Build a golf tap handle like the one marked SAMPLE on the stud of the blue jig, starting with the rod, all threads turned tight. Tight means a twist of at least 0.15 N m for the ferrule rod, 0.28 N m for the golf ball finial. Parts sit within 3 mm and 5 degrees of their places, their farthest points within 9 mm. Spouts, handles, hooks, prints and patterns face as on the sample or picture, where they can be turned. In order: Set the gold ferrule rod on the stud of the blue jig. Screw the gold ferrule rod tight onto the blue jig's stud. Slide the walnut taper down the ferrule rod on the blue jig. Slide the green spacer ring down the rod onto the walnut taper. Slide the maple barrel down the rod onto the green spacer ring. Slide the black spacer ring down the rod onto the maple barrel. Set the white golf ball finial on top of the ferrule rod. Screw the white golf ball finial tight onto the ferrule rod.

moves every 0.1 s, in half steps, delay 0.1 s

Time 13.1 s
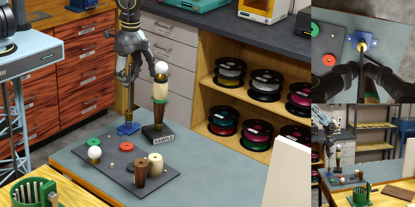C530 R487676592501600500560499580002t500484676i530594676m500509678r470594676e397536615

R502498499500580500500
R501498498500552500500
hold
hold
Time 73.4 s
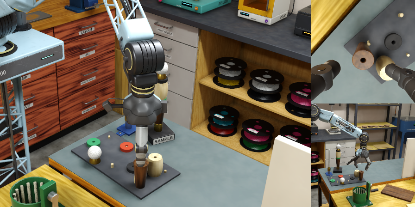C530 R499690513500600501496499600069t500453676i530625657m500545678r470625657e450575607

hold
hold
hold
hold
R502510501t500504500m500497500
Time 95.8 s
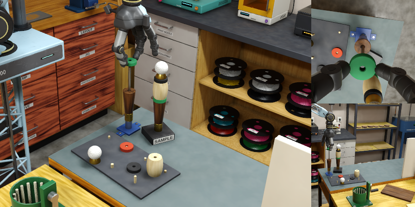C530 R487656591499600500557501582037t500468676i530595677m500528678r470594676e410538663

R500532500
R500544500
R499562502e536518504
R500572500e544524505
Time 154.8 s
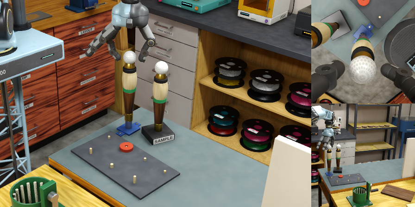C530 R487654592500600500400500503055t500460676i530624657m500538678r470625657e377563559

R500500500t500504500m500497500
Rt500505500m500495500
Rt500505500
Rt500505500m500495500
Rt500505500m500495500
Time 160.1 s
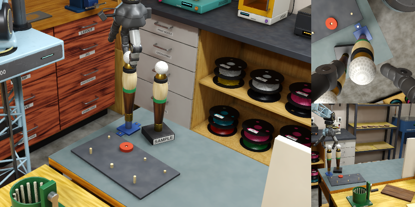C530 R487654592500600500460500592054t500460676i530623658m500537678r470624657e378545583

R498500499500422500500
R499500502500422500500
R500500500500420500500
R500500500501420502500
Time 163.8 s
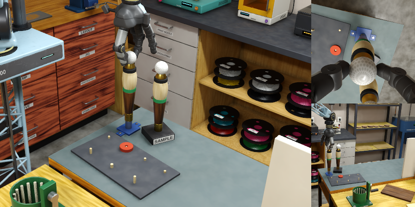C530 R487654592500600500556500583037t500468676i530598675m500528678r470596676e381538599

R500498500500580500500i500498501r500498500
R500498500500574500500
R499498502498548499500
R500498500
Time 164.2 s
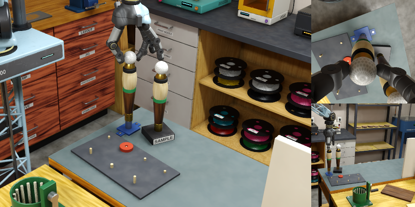C530 R487654592500600500591500542037t500468676i530596676m500528678r470594676e383535605

R500498500500502500500
hold
hold
Rt500506499m500491498
Rt500499500m500499500
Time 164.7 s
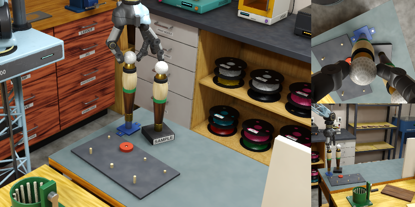C530 R487654592500600500592500539037t500468676i530596676m500528678r470594676e383535606

Rm500501500
hold
R500498500500502500500t500500499m500501500
R500498500500498500500t500499500i500502499m500501500r500502499
R499500502500482500500t500495500i500504498m500505500r500504498
R499500502500460500500t500493500i500516491m500507500r500514493
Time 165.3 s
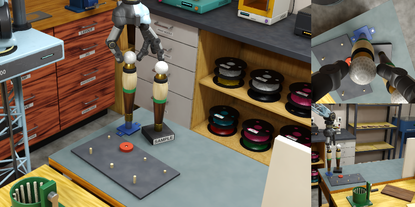C530 R487654592500600500592500539042t500466676i530596676m500531678r470594676e383535607

R498500499500440500500t500493500i500517490r500522488e492510471
R499500498500428500500t500497500i500516490r500520488
R501500498500422500500i500512491r500514490
R500500500500420500500i500509492r500509492
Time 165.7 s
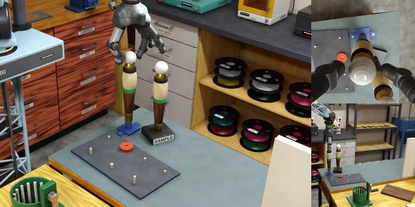C530 R487654592500600500571500570054t500460676i530613666m500537678r470614665e382536602

R499500502500420500500i500507494r500507494
R498500499500422500500i500505495
R500500500500422500500e490524447
R500500500500420500500i500502498
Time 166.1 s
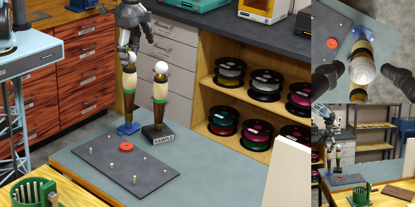C530 R487654592501600500523500597055t500460676i530623659m500537678r470624657e380539594

R498500499500420500500
R500500500500422500500
R500500500499422502500
R500502500499420502500
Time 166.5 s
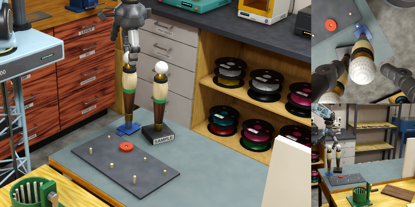C530 R487654592501600500467500594055t500460676i530625656m500537678r470624657e378545583

R498502499500420500500
R500500500500422500500
R500500500500422500500e499546439
R502500501500422500500
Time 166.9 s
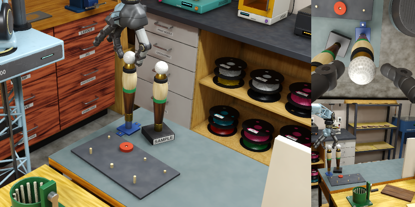C530 R487654592500600500421501562055t500460676i530625656m500537678r470624657e377552572

R500500500500422500500
R498500499500426500500
R500500500500452500500
hold
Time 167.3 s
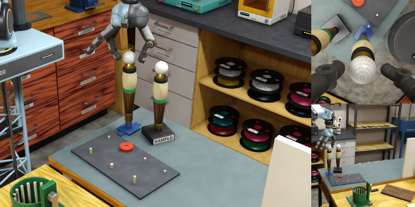C530 R487654592501600500401501512055t500460676i530625656m500537678r470624657e377562561

R499498502499498502500
R499500502
hold
Rt500504500m500496500
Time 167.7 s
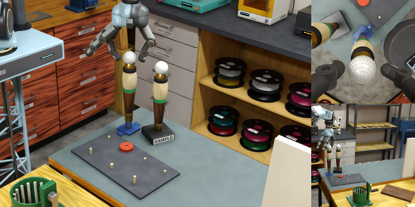C530 R487654592500600500400500503055t500460676i530625656m500537678r470624657e377563559

Rt500505500m500495500
Rt500505500m500495500
Rt500505500m500495500
Rt500505500m500495500
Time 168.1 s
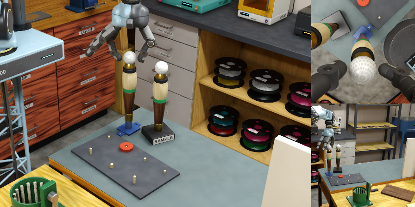C530 R487654592500600500400500503047t500463676i530625656m500533678r470624657e377563559

R500500500500502500500t500505500m500495500
Rt500502500m500495500
Rt500503499i500499501m500495499r500499501
R500500500500510500500t500507498i500495504m500489497r500495505
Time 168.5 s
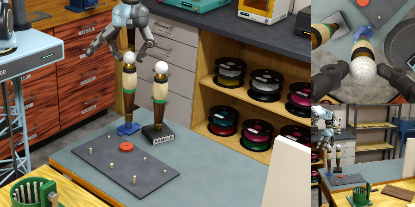C530 R487654592500600500400500504040t500467676i530625656m500530679r470624657e377563559

R500500500500526500500t500512496i500493506m500483494r500493506
R500500500500548500500i500492506m500482494r500493506
R500500500500566500500t500512497i500492506m500481494r500492506
R500498500500576500500i500492506r500492506
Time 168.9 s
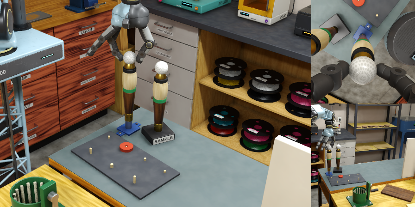C530 R487654592500600500402500521037t500468675i530619662m500528678r470618662e377560562

R498498499500578500500i500492505r500492506
R498500499500578500500i500492505r500492505e500462550
R500500500500580500500t500512497i500492505r500492505
R500500500500580500500i500492505r500494504
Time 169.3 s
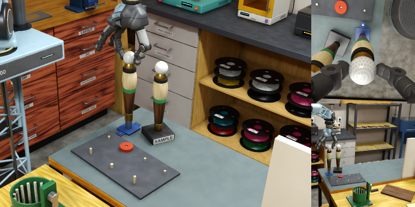C530 R487654592500600500428500569037t500468676i530609668m500528678r470610669e377551573

R500498500500580500500i500492504r500493504
R500500500500578500500i500492504r500495502
R500500500500578500500i500493504r500498501
R499498502500580500500r500497501
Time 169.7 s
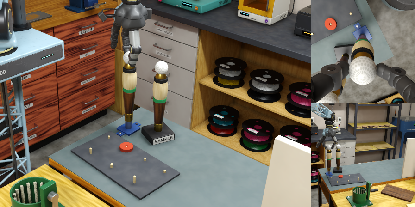C530 R487654592500600501476499597037t500468676i530600673m500528678r470601674e379544584

R499500502500580500500i500497502r500496502e507476548
R500500500498580499500
R498500499500578500500
R500500500500578500500r500498501
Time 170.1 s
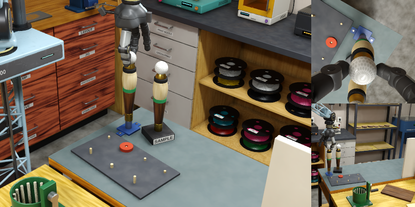C530 R487654592500600500532500595037t500468676i530595676m500528678r470597675e380539595

R500500500500578500500
R500500500499580502500
R500500500500580500500e508492529
R500500500500562500500
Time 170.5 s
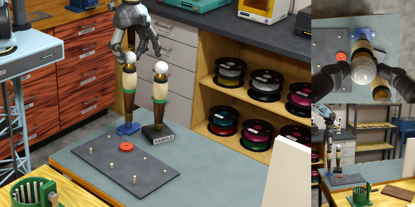C530 R487654592500600500577500563037t500468676i530595676m500528678r470596676e383536603

R498498499500532500500
hold
hold
R499500502t500509498m500486496r500499500
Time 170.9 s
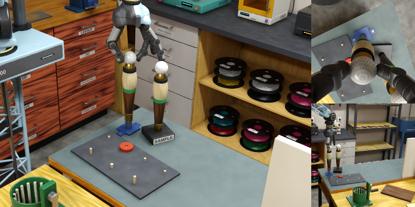C530 R487654591500600501592500539037t500468676i530595676m500528678r470596676e383535606

Rt500503499m500495499
Rt500499500m500501500r500501500
R500500500500502500500r500501500
Rt500499500
R500500500500498500500t500499500m500501500
R500500500500480500500t500497500m500503500
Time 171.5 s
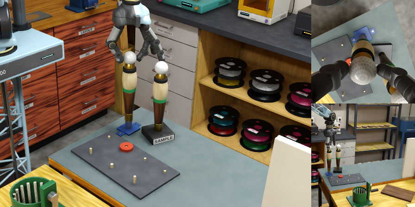C530 R487654592500600501592500538041t500466676i530595676m500530678r470596676e383535606

R500500500500460500500t500493500i500510495m500508500r500509495
R500500500500440500500t500493500i500517491m500507500r500516491
R498500499500428500500t500496500i500519489r500521487e491510468
R499500502500422500500i500516489m500501500r500519487
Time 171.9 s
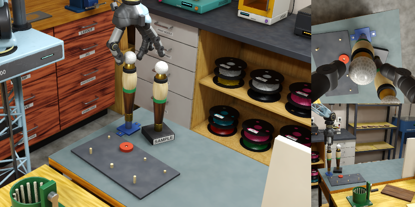C530 R487654592500600500576500565053t500461676i530607671m500537678r470607670e383536604

R498500499500420500500i500512491
R500500500500420500500i500510492r500508493
R500500500500422500500i500507494e489520451
R500500500500422500500
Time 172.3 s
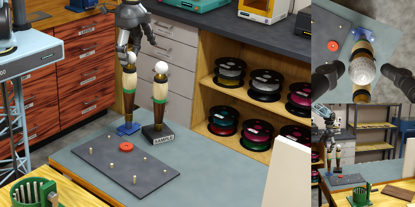C530 R487654592500600500529500596054t500460676i530622659m500537678r470622659e381539596

R499500498500422500500
R498500499502420501500i500502498r500501499
R500500500502420501500
R500500500500420500500i500503497
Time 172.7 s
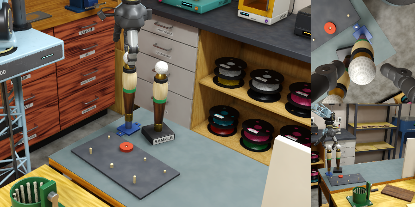C530 R487654592500600500473500596054t500460676i530622659m500537678r470624657e379544586

R500500500500422500500
R499500502500422500500
R501500498502422501500e495544438
R500500500502420501500
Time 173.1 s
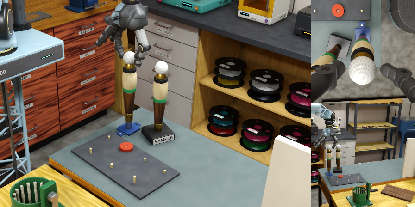C530 R487654592500600500426500567054t500460676i530622659m500537678r470625657e377550575

R500500500500420500500
R500502500500422500500
R500500500500428500500
R498500499500452500500
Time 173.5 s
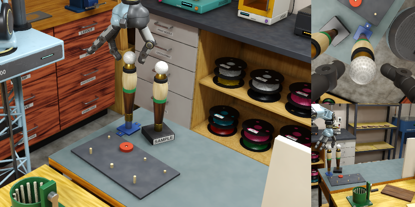C530 R487654592500600500402500518054t500460676i530622659m500537678r470625657e377560563

hold
R499500502
hold
hold
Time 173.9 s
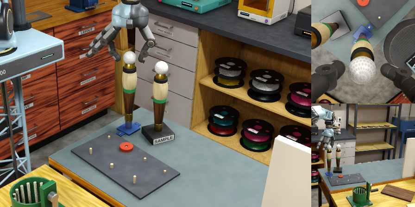C530 R487654592500600500400500503054t500460676i530622659m500537678r470625657e377563559

Rt500503500i500503498m500496500
Rt500505500m500495500
Rm500495500
Rt500505500m500495500
